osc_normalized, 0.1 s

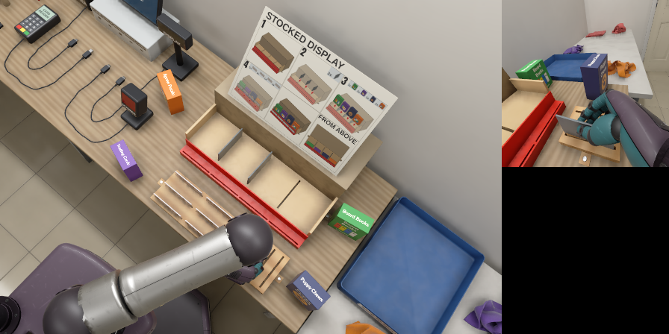R 430 -180 85, 71 -2 -70, -2 -100 1, 0, tips 15 40 125, 22 54 125, 4 54 125, -12 53 122, -27 51 109. Base. Camera 229 -214 1322, 31 17 -94, 61 -79 7

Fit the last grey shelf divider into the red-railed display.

[0.091, 0.018, 0.090, -0.009, -0.011, 0.002, 1.00, 0.000, 0.000, 0.000, 0.000, 0.000, 0.000, 0.000, 0.000, 0.000, 0.000, 0.000, 0.000, 0.000, 0.000, 0.000, 0.000, 0.000, 0.000]
